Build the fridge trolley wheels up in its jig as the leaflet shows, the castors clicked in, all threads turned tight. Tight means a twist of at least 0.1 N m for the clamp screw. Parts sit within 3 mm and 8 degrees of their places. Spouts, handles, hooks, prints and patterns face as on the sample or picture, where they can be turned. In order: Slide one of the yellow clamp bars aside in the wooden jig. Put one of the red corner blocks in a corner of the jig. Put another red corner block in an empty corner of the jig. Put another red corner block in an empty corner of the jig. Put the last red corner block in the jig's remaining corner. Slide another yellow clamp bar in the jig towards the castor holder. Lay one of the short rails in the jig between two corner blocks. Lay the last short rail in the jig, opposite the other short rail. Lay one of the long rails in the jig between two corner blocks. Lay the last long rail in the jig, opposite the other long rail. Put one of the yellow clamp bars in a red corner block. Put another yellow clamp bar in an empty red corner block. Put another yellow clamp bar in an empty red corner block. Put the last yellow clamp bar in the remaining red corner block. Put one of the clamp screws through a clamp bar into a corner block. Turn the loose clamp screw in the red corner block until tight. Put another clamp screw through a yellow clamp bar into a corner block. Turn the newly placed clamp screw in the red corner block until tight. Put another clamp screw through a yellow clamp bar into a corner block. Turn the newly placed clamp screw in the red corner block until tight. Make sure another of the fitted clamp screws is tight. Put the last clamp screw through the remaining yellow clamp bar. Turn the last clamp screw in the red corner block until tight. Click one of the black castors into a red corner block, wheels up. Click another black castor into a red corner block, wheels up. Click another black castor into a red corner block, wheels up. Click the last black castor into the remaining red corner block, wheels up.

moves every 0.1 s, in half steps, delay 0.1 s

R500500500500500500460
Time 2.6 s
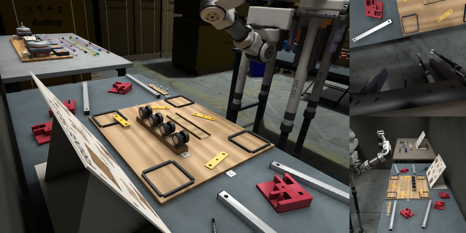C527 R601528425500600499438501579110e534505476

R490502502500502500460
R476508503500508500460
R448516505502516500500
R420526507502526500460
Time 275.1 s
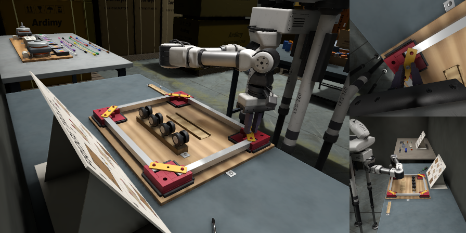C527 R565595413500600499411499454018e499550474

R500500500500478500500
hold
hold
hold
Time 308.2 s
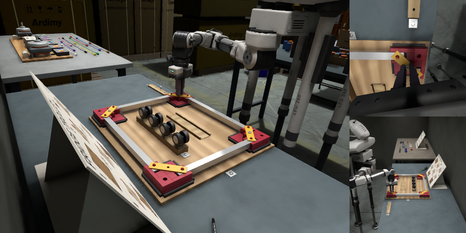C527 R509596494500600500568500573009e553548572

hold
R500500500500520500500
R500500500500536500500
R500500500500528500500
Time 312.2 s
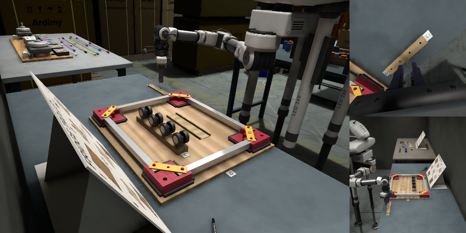C527 R487597538500600501491499600023e567549577

R500530500
R500526500
R500520500
R500516500
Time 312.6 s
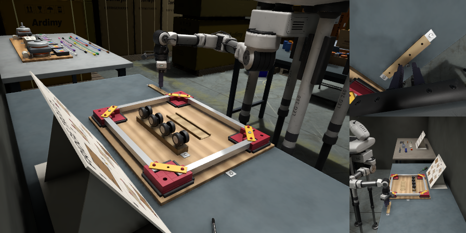C527 R487602538500600501491499600023e568552577

hold
hold
R498500502500500500477
hold
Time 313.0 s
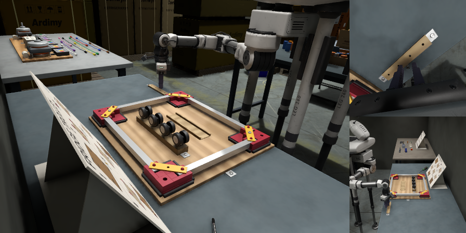C527 R487603538500600501491499600023e568552577

R500500500
hold
hold
hold
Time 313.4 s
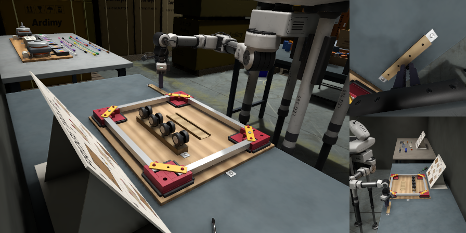C527 R487603538500600501491499600010e568552577

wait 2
R500486500
R500468498
R500444482500496500500
R501432459500492500500
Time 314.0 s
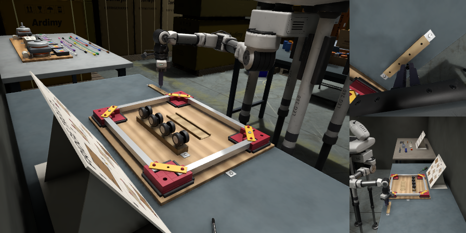C527 R487597537500600501490499599010e567549577

R505436429500486500500
R506448403498480500500
R506462386500476500500
R506472382500476500500
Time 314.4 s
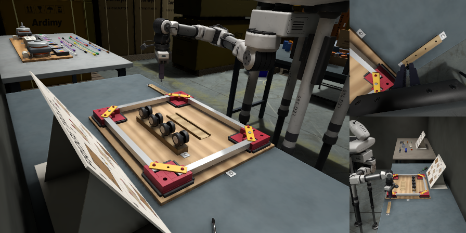C527 R488585518500600501476499597010e557542573

R508482382500476498500
R507488380498474498500
R507492380498474500500
R507492380498476500500
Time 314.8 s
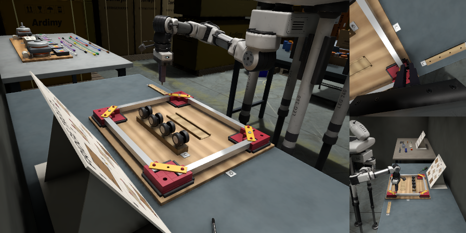C527 R489582492500600501459499591010e541538565

R507494378500476500500
R507496378500474500500
R507496380498474500500
R505496380498476500500
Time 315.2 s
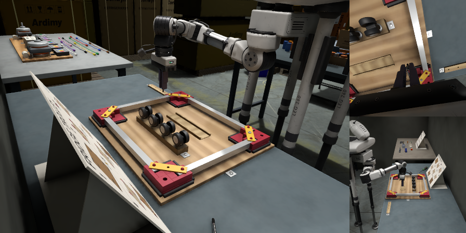C527 R491581466500600501442499582010e523535549

R505494380500476500500
R507494378500474500500
R507496380498474500500
R505496380498476500500
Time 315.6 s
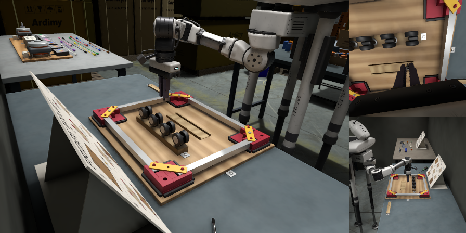C527 R493580440500600501428499570010e509533528

R505496380498476500500
R507494378500476500500
R507496380500476500500
R507496380498474500500
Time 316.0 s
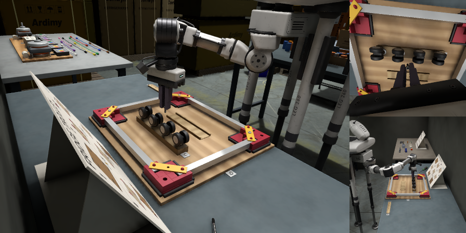C527 R495579414500600501417500556010e501532503

R507498380498474502500
R505502380498474502500
R505506380498476500500
R506510382498476500500
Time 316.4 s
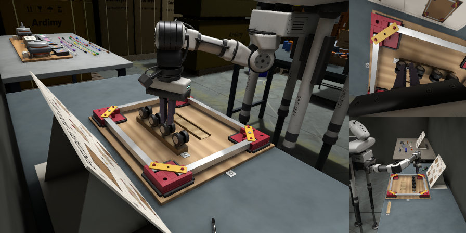C527 R497579388500600501408500539010e500532477

R505522390500478502500
R504532405500480502500
R501534438498486500500
R498530472
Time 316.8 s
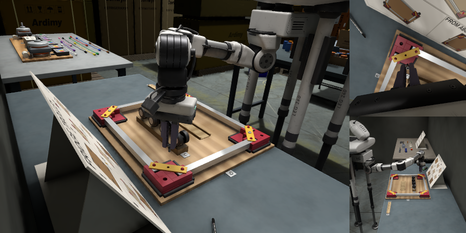C527 R498585368500600501403500526010e505536458

R496522493
R498514498
hold
hold
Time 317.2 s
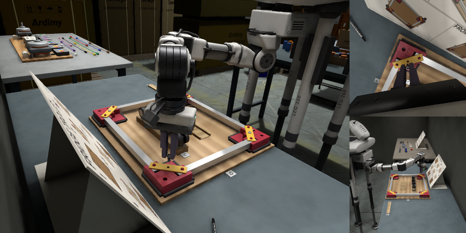C527 R498588367500600500403500525010e505537457

hold
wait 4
R500506500
R500514498
R500516498
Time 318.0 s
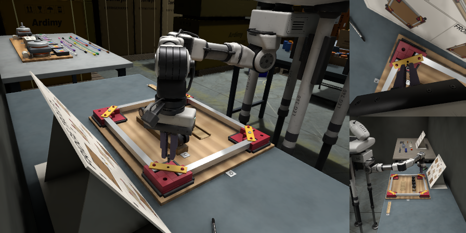C527 R498589367500600500403500525010e504538457

R500512500
R500508500
R500506500
R500506500
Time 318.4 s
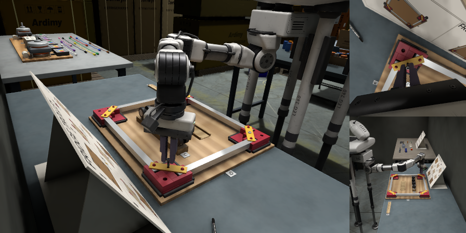C527 R498591367500600500403500525010e504539457

R500506500
R500506500
R500506500
hold
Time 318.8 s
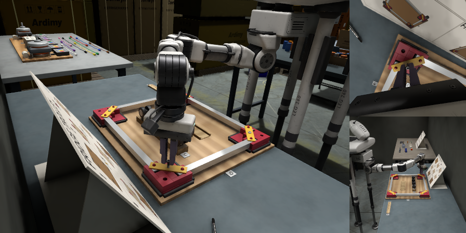C527 R498592367500600500403500525010e504540457

hold
hold
R500504500
R500506500
R500508500
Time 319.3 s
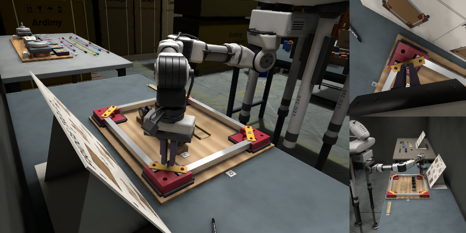C527 R498593367500600500403500525010e504540457

R500506500
hold
hold
hold
R500506500
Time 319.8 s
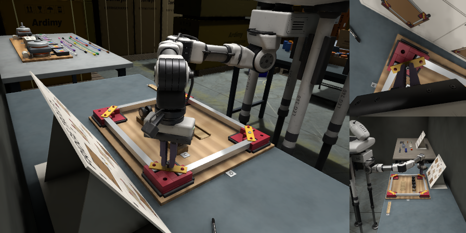C527 R498594367500600500403500525010e504540457

R500510500500506500500
R500508500500544500500
R500502500500588500500
R500502500500610500500
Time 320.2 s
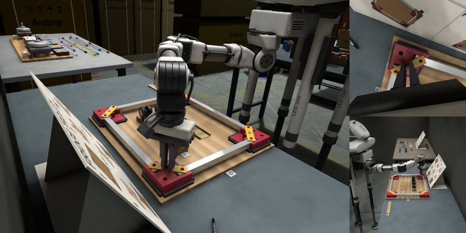C527 R498595367499600500416499555010e504540457

R500502500500612500500
R500502500500612500500
R502502500500612500500
R502502500500614500500
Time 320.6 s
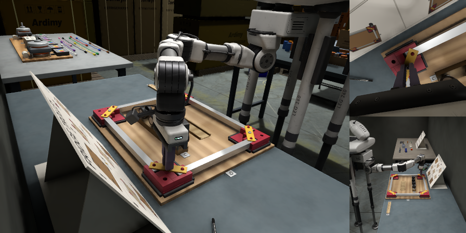C527 R498595367499600500484500599010e504539457

R502502500500614500500
R502502498500614500500
R502502498500612500500
R500502498500612500500
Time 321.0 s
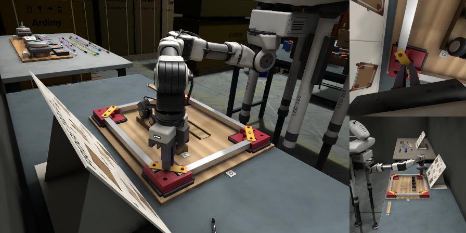C527 R498595367500600501562500578010e505537457

R500502498500614500500
R500502498500614502500
R500502498500614502500
R500502498498614502500
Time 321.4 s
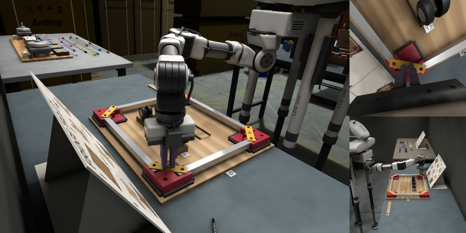C527 R498595367500600501600500507010e505535457

R500502498498612500500
R498502498498612500500
R498502498500614502500
R498502498500614502500
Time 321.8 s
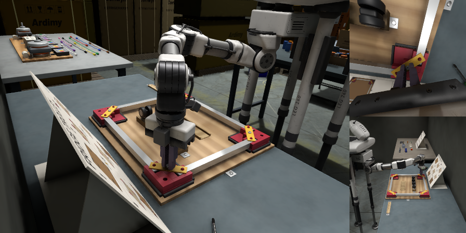C527 R498595367500600500572501431010e506532457

R498502498500614500500
R498502498500614500500
R498502500500614502500
R496502501500614502500
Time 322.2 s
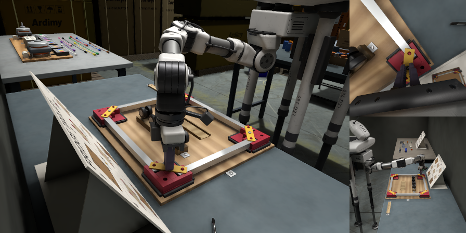C527 R498595367500600500497500400010e507529457

R496502501500614502500e504488499
R496502501500612502500
R496504501500608502510
R498504502502582500507
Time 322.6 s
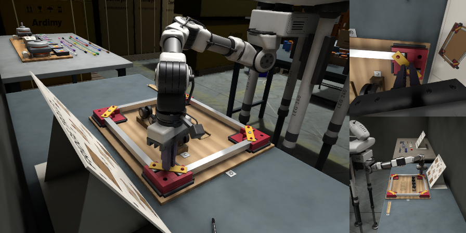C527 R498595367499600500425499433010e508526456

R498504502502550500500
R498502500500522500500
hold
hold
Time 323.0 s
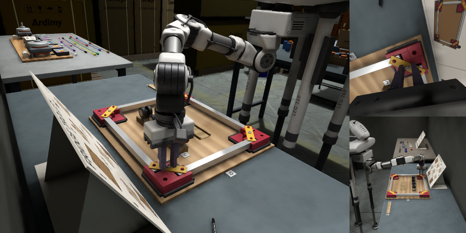C527 R498596367500600500412500452017e508525456

hold
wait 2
R500498500500454500500
R500498500500408500500
R500500500500388500500
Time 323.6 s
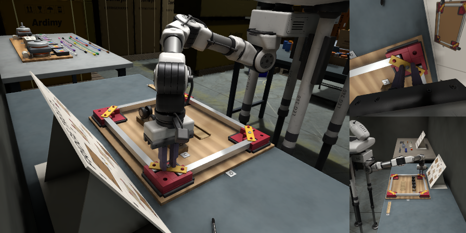C527 R498595367500600500425500434017e507526456

R500500500500388500500
R500500500500386500500
R500500500500386500500
R500500500500388500500
